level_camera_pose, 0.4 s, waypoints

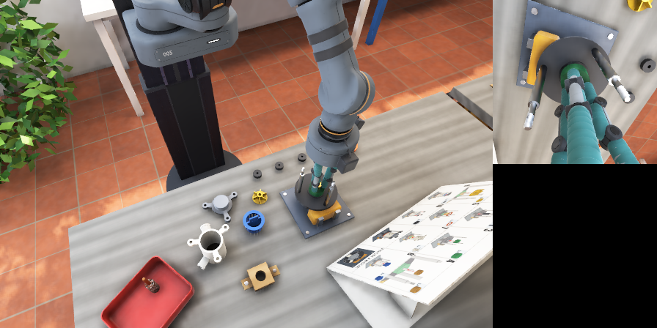R 157 646 396, -1 100 0, -99 0 12, 16. Base. Camera 1581, -3 81 58, 100 4 0
R539661349499600500401500512016 B500500500

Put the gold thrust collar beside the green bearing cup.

R539662349500600500401500512028
